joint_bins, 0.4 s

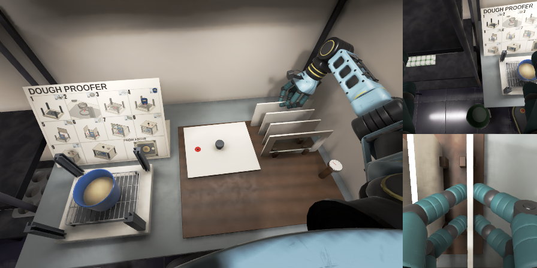R joints 45 56 -28 48 78 -93 -7, 500 -509 133, 8 35 -93, 97 -24 0, 1, tips 18 -8 131, 19 9 132, -19 8 132, -19 -9 131. L joints 39 104 26 91 -68 106 -98, 330 463 658, 72 -12 -68, -28 -95 -14, 112, tips 19 66 131, 19 -66 131, -19 -66 131, -19 66 131. Torso joints 866. Base. Head -20 54. Camera 121 -25 656, 55 -20 -81, -34 -94 0

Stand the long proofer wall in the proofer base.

129 132 128 134 130 124 132 0 128 136 123 128 116 119 128 115 118 128 141 119 128 128 128 128 128 128 128 255 128 128 128 128 128 128 128 128 128 128 128 128 128 128 128 128 128 128
